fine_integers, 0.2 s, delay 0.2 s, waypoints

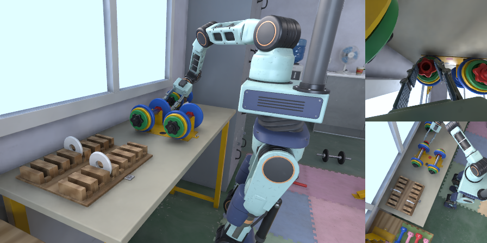R 517 -254 70, 24 79 -56, -94 5 -34, 51. Base. Camera 25 828 377, 33 -89 -31, -93 -36 5
51703,-25431,7037,-16576,14622,4852,5120,0,0,0

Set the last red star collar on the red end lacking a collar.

51693,-25472,7045,-16563,14653,4839,6840,-42,-3,-1
